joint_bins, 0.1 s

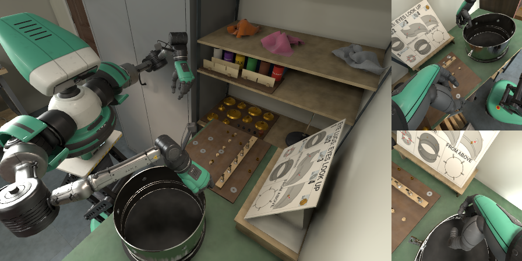R joints 110 40 -100 94 90 -70 70, 535 -85 210, -21 29 -93, 96 -13 -26, 20, tips 17 22 107, 17 71 108, 6 44 74, -10 40 66, -22 39 59. L joints 75 76 -36 119 113 -96 21, 336 237 320, -30 -12 -95, -81 55 18, 17, tips 15 -25 124, 15 -70 126, 7 -43 74, -10 -40 66, -22 -39 60. Torso joints 345. Base. Camera 668 -486 833, -24 70 -68, 95 32 0

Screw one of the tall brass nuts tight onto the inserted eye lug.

130 123 124 128 115 128 127 54 128 128 128 128 128 128 128 128 128 128 128 128 128 128 128 128 129 129 129 128 128 126 44 128 128 128 128 128 128 128 128 128 128 128 128 128 128 128 128 128 128 128
